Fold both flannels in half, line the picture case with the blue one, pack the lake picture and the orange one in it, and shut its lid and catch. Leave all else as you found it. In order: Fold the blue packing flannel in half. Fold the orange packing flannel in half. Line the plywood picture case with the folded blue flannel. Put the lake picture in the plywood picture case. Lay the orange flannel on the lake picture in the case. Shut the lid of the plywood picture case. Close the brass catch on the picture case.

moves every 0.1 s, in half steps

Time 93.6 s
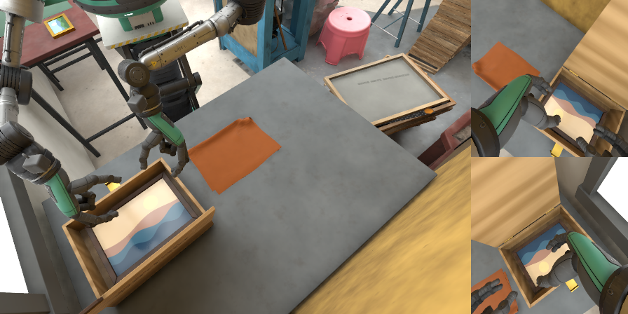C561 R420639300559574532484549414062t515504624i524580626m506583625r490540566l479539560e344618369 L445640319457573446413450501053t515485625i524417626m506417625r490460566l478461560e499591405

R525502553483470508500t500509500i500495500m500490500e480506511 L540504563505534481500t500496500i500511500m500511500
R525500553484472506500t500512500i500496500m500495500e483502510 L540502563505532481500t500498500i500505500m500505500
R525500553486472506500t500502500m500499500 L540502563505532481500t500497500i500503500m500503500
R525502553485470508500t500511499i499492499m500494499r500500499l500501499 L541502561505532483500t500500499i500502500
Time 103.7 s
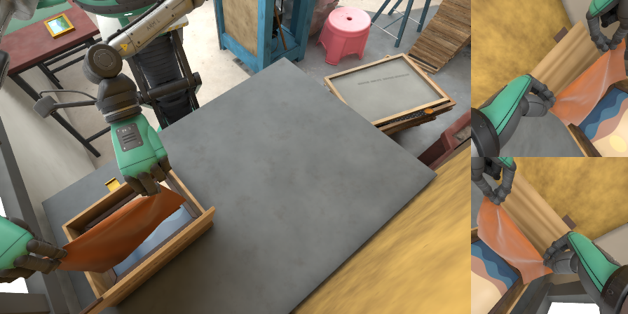C561 R415614265512599493583486447000t515543624i522555625m505551625r490543556l478541551e357589354 L451615295505599487461514591000t516450621i522446626m505451624r490457556l478458551e484570397

hold
R511524491497498495500 L511522491495500496500
R520548481494498492500 L522546481489500495500e504520499
R525558478493500490500 L525558476487500494500e501522498
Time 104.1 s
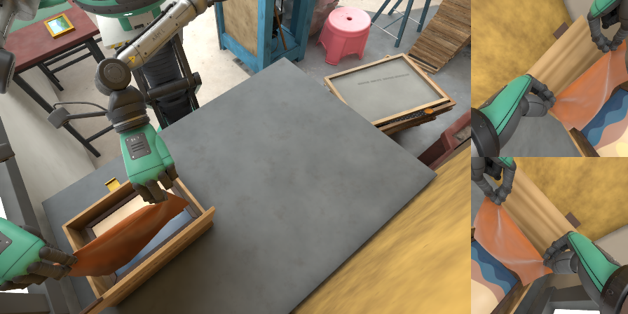C561 R418621262516598490583481448000t515543624i522554625m505551625r490543556l478541551e360591354 L453622292507598482461520590000t516450621i522446626m505451624r490457556l478458551e484573397

R522554481493500490500 L522556479489500495500
R508552494496500493500 L508552494
R494552507 L495550509
R485550517 L484550518498502499500
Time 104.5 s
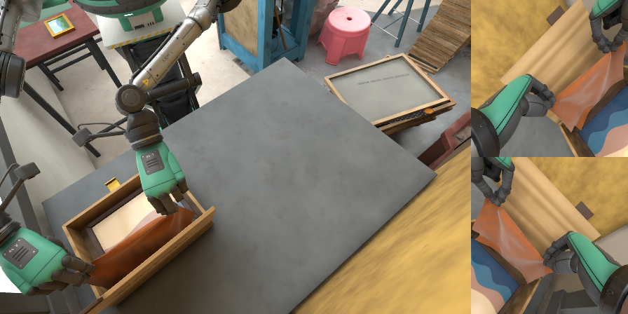C561 R419632261521597488582476448000t515543624i522554625m505551625r490543556l478541551e361596355 L455633291509597478462524589000t516450621i522446626m505451624r490457556l478458551e484578397

R481550524 L481552522
R478546525501500502500 L480548526502500501500
R480540528503500505500 L478542527506500502500
R474538532503500505500 L473538530508500502500e498508501
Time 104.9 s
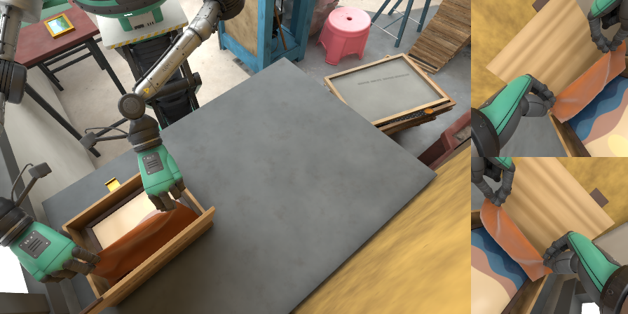C561 R414642267518598489582479448000t515543624i522554625m505551625r490543556l478541551e354605359 L450644297508598480462522590000t516450621i522446626m505451624r490457556l478458551e485583398

R468540539503500505500 L469540537508500502500
R465538542505500505500e448524523 L466538540505500504500
R465538542505498505500e450518523 L463538542505500504500
R466536540505498505500 L466536540508500502500
